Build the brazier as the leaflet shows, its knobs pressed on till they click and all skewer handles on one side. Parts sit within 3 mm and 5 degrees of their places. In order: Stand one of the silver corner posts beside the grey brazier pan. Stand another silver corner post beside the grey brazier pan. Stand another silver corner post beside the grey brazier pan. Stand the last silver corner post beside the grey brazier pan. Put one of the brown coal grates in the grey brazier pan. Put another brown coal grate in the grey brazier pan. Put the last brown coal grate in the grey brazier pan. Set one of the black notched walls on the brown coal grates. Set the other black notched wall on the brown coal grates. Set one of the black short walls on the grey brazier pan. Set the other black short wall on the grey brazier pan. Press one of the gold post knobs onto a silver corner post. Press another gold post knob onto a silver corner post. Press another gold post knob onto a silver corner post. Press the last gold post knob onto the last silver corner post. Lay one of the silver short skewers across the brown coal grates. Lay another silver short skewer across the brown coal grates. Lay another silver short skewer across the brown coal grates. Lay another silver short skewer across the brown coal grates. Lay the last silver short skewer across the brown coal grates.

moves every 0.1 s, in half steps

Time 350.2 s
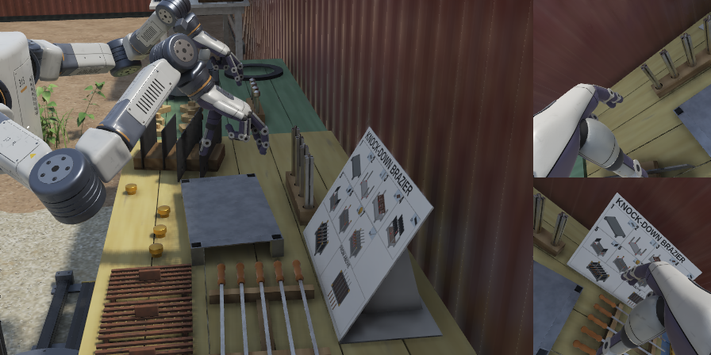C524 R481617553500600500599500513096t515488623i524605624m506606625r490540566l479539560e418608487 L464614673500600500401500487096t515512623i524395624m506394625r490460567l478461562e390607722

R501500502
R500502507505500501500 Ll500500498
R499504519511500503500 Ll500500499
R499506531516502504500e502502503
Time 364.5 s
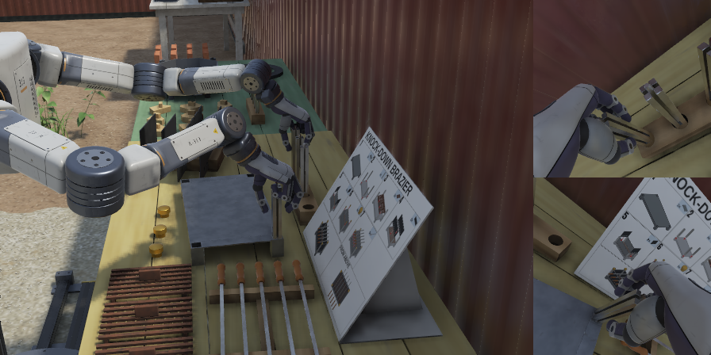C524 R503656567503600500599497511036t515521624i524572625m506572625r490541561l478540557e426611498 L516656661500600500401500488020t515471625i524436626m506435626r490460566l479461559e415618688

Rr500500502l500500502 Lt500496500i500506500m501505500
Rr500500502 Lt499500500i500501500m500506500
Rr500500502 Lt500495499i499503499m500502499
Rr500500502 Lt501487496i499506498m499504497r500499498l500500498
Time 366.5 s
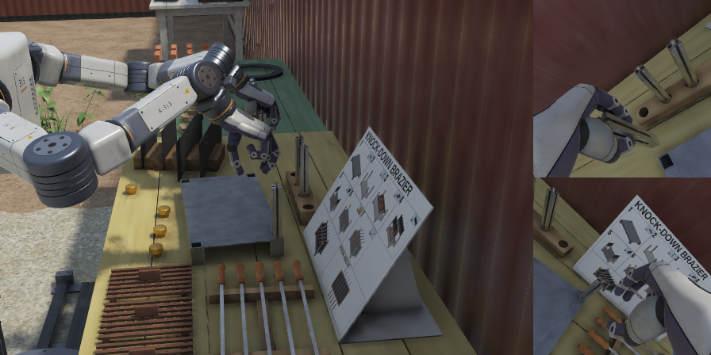C524 R488627555502600500596498529036t515521624i524572625m506572625r490540566l479539560e415599482 L492643656504600505402505483015t515469624i524440626m507439625r490458556l478459551e406620702

R431454438499472503500 L449504488e482504520
R432454440499474503500 L471510494503498501500e488506512
R441456447499476503500 L486508496e497506502
R451462457499480503500 Le500500500
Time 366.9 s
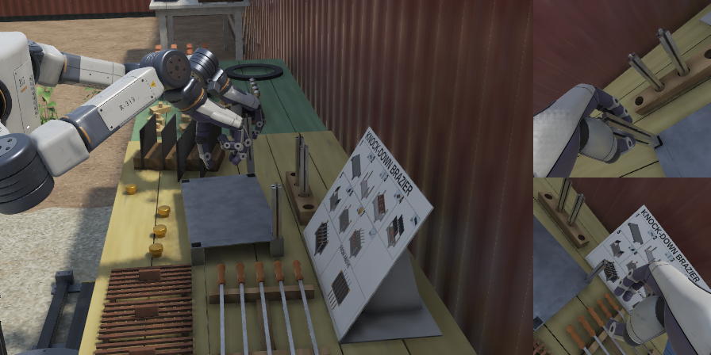C524 R474618543501600500588499547036t515521624i524572625m506572625r490540566l479539560e402595471 L485645654505600507402506482015t515469624i524440626m507439625r490457556l478458551e403621705

R466470469501486502500
R477482481501492502500
R490492492501496502500
R498498497
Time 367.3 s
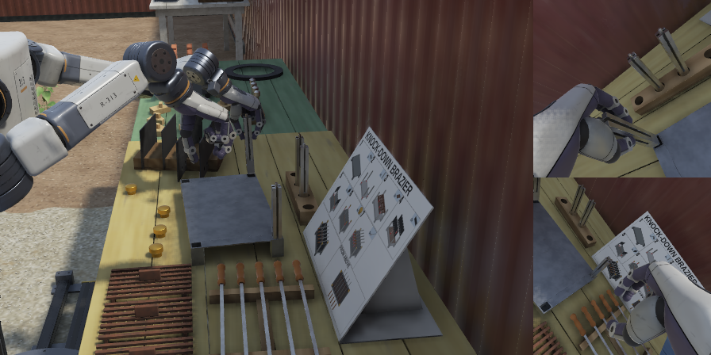C524 R469614538501600500585499553036t515521624i524572625m506572625r490540566l479539560e396594468 L485645654505600507402506482015t515469624i524440626m507439625r490457556l478458551e403621705

hold
Lt503480493
hold
L499502498501496497500
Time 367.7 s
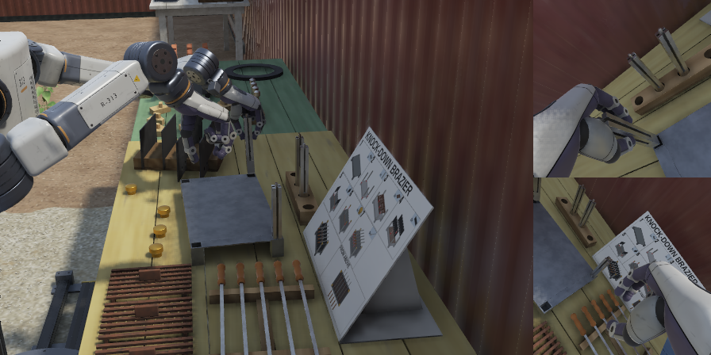C524 R469614538500600500585500553036t515521624i524572625m506572625r490540566l479539560e396594468 L485645654505600507402506482015t516469624i524440626m507439625r490457556l478458551e403621705

L499506498502494496500
L499508498
L499504498
L498502497
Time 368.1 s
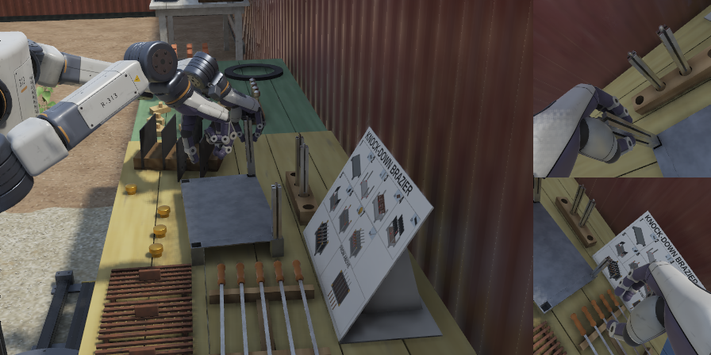C524 R469614538500600500585500553036t515521624i524572625m506572625r490540566l479539560e396594468 L485646654506599509403508479015t516469624i524440626m507439625r490457556l478458551e403622705

L497500495
L498500497497500502500
L501498502495500503500
L504498507493500504500
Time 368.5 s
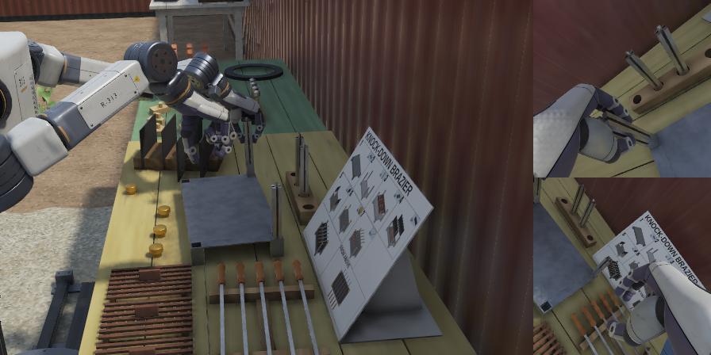C524 R469614538500600500585500553036t515521624i524572625m506572625r490540566l479539560e396594468 L485647654505600507402507479015t516469624i524440626m507439625r490457556l478458551e403622704

L505498509491500505500
L505500509493500504500
L504502507496500505500
L501504506
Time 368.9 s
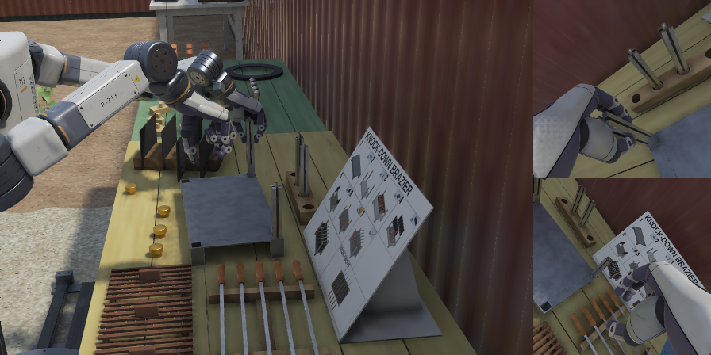C524 R469614538500600500585500553036t515521624i524572625m506572625r490540566l479539560e396594468 L486648655501600502402502479015t516469624i524440626m507439625r490457556l478458551e402622705

L501506502
L500508500
L500508500
L500508500
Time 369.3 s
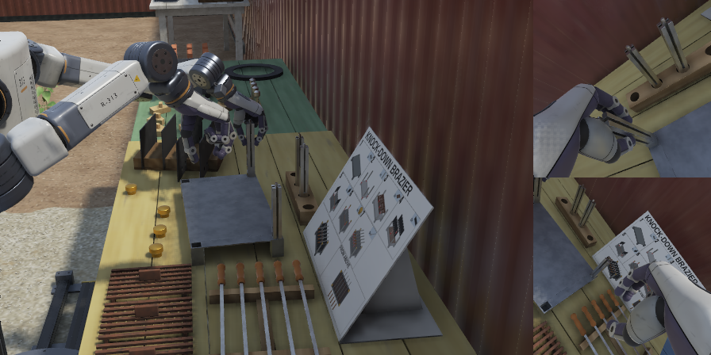C524 R469614538500600500585500553036t515521624i524572625m506572625r490540566l479539560e396594468 L486650656501600502402501479015t516469624i524440626m507439625r490457556l478458551e402623705

L498508501
L498508501
L500510500
L500510500
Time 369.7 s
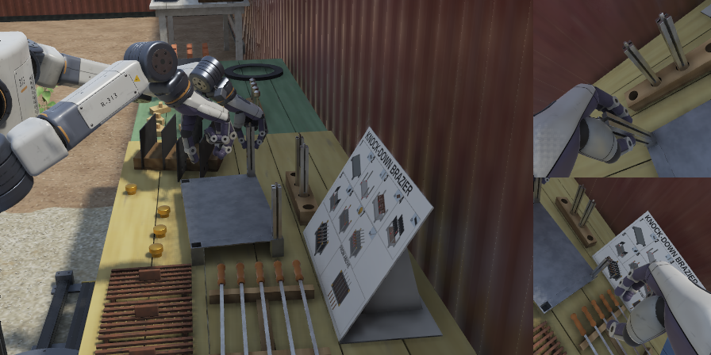C524 R469614538500600500585500553036t515521624i524572625m506572625r490540566l479539560e396594468 L486652656501600502402501479015t516469624i524440626m507439625r490457556l478458551e401624705

L499510498
L499508498
L499508498
L500508500
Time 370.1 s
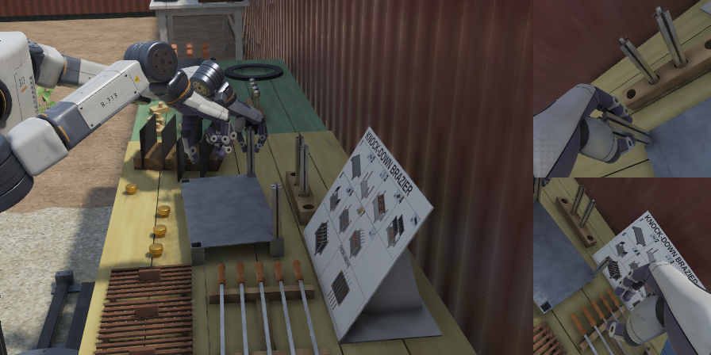C524 R469614538500600500585500553036t515521624i524572625m506572625r490540566l479539560e396594468 L486655656501600502402501479015t516469624i524440626m507439625r490457556l478458551e401625705

L498508501
L498506501
hold
L500500500
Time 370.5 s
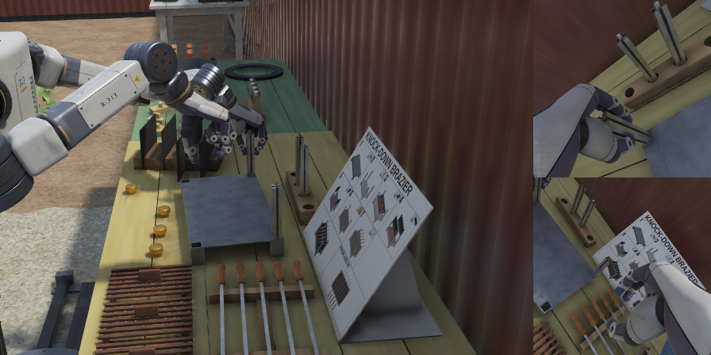C524 R469614538500600500585500553036t515521624i524572625m506572625r490540566l479539560e396594468 L486657656501600502402501479015t516469624i524440626m507439625r490457556l478458551e400626705

hold
hold
Lt502487497i499507498m499506498
Lt501497499i500502499m500501499
Lt500502500i500498500m500498500
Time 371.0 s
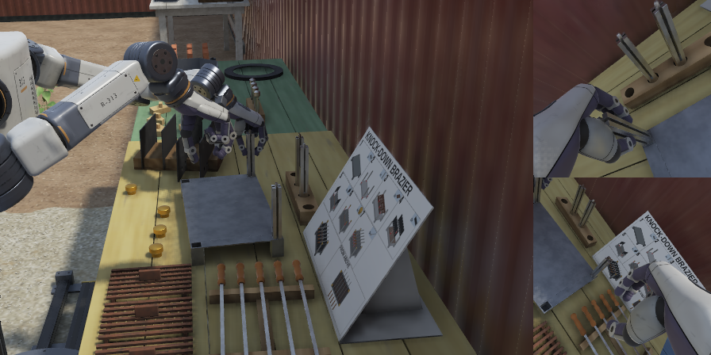C524 R469614538500600500585500553036t515521624i524572625m506572625r490540566l479539560e396594468 L486657656501600502402501479016t516470625i525439626m507438625r490457556l478458551e400626705

Lt500503500i500496500m500496500
Lt500506500i500492500m500493500r500500501l500500501
Lt500510500i499489500m500490500r500502504
Lt499507500i499492500m500493500r500501503l501502505
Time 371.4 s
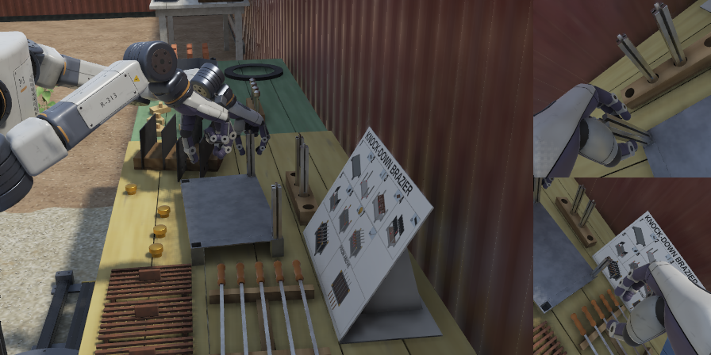C524 R469614538500600500585500553036t515521624i524572625m506572625r490540566l479539560e396594468 L486656656501600502402501479029t516476625i524431626m507432625r490458557l478458552e401626705

Lt499503500r500502506l500501503
Lr500501505l501502506
L500498500r500500504
L500490500r500500502l501501504
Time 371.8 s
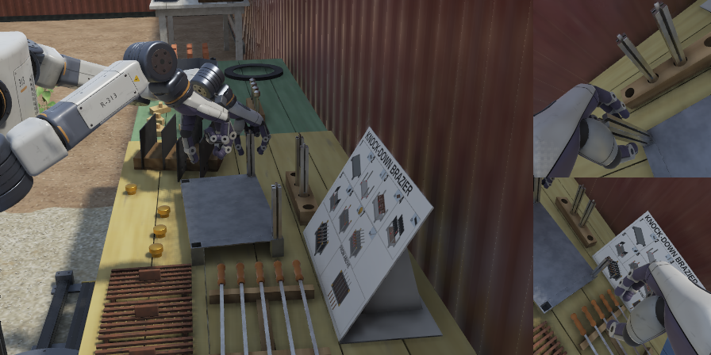C524 R469614538500600500585500553036t515521624i524572625m506572625r490540566l479539560e396594468 L486656656501600502402501479036t515479625i523427626m507428625r490459564l479461558e401626705

L500476500r500500502
L500456500
L500440500r500500502e513472502
L500432500e515464503
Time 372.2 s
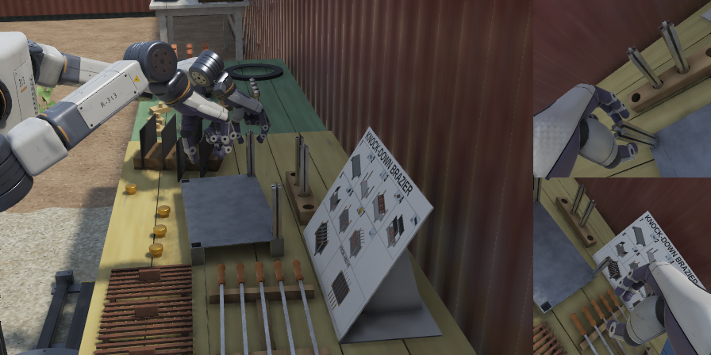C524 R469614538500600500585500553036t515521624i524572625m506572625r490540566l479539560e396594468 L486648656501600502402501479036t515479625i523427626m507428625r490460565l479461560e402623705

L503434498
L517448493
L536464486498502501500
L561476478498506501500
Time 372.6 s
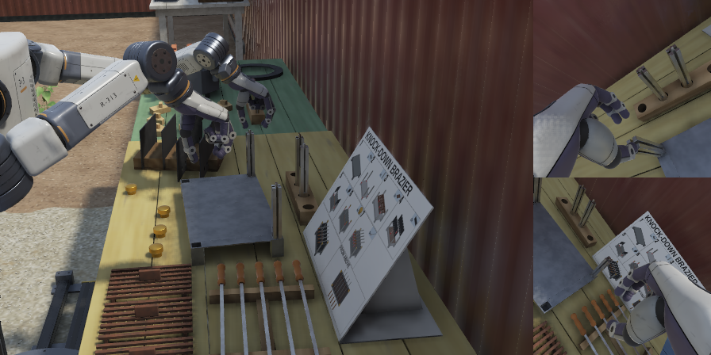C524 R469613538500600500585500553036t515521624i524572625m506572625r490540566l479539560e396594468 L491636654501600501402501480036t515479625i523427626m507428625r490460566l479461560e407617702

L583482472498508501500
L594488466498508501500
L594492466500506500500
R500500500 L582498470499506498500
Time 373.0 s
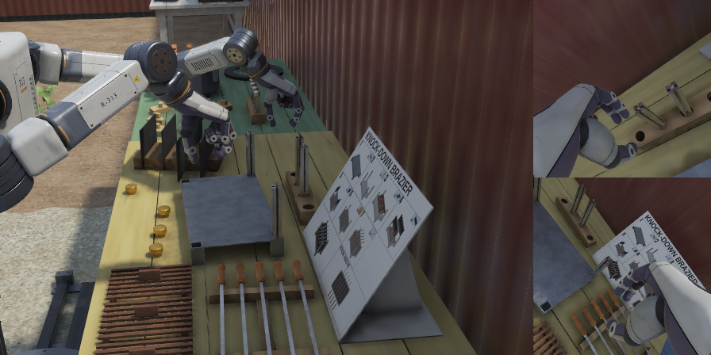C524 R469614538500600500585500553036t515521624i524572625m506572625r490540566l479539560e396594468 L510634647499600500401499485036t515479625i523427626m507428625r490460566l479461560e417611687

L569504476499506498500
L546510484
L525514492
L511512498
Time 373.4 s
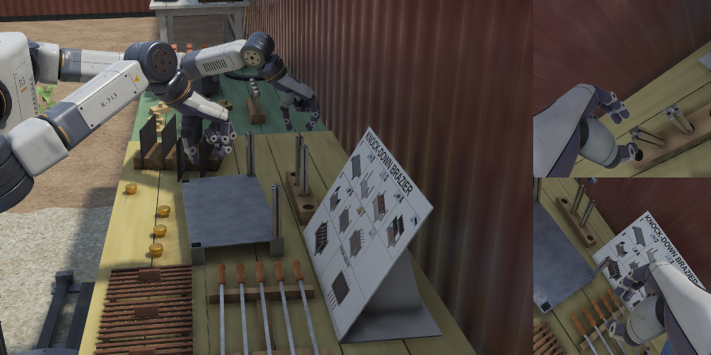C524 R469614538500600500585500553036t515521624i524572625m506572625r490540566l479539560e396594468 L518636644499600500401499487036t515479625i523427626m507428625r490460566l479461560e421607677

hold
hold
hold
L499512498
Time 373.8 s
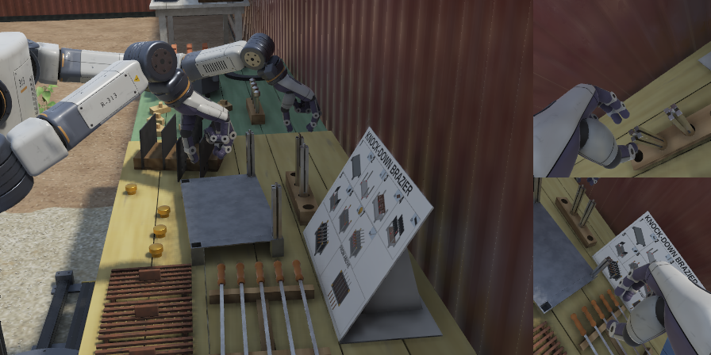C524 R469614538500600500585500553036t515521624i524572625m506572625r490540566l479539560e396594468 L518636644500600500401500487036t515479625i523427626m507428625r490460566l479461560e421608677

L501526497500502500500
L502550499
L500566500502502499500e491530505
L499570498e491530505
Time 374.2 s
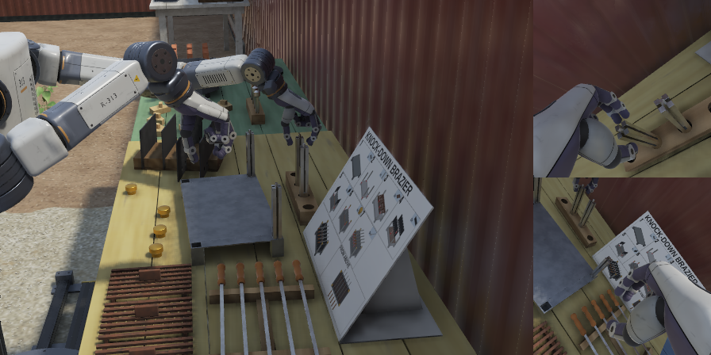C524 R469614538500600500585500553036t515521624i524572625m506572625r490540566l479539560e396594468 L518646644500600500401500488036t515479625i523427626m507428625r490460566l479461560e421612677

L500562500t500494500i500506500m500505500e492526502
L500544500
L500530500t500494500i500506500m500505500
L500514500t500495500i500506500m500506500
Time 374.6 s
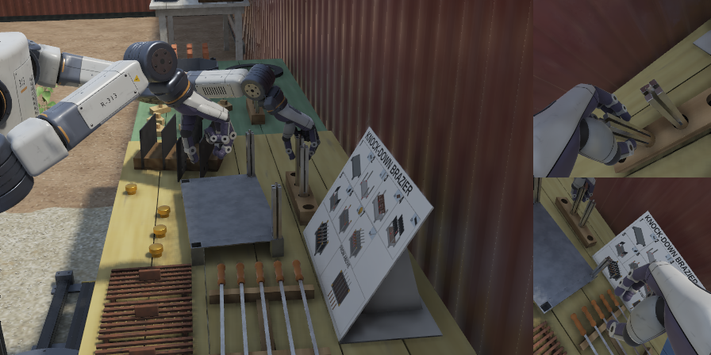C524 R469614538500600500585500553036t515521624i524572625m506572625r490540566l479539560e396594468 L519656643500600500401500488025t515473625i523434626m507433625r490460566l479461560e419616677

Lt500495500i500506500m500505500
L500500500t500495500i500506500m500506500
Lt500495500i500506500m500506500
Lt500498499i500502499m500501499
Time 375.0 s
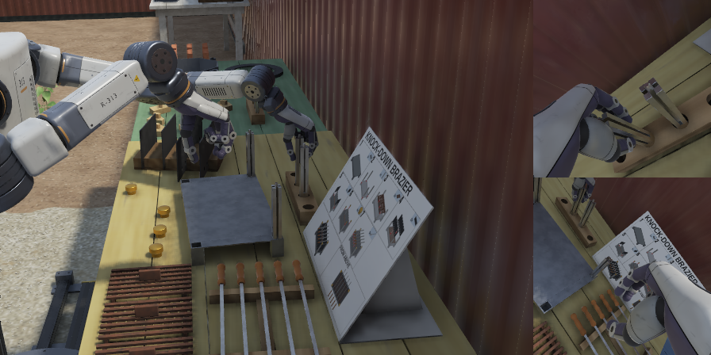C524 R469614538500600500585500553036t515521624i524572625m506572625r490540566l479539560e396594468 L519656643501600501401501488017t515470625i524438626m507438626r490460566l479461560e419617677

Lt501490497i499505498m499503498r500500499l500500499
Lt502483494i499507497m499506496r500500497l500500497
Lt502479493i498509497m499509496l501500497
L500496500t502481494i498510497r500500497
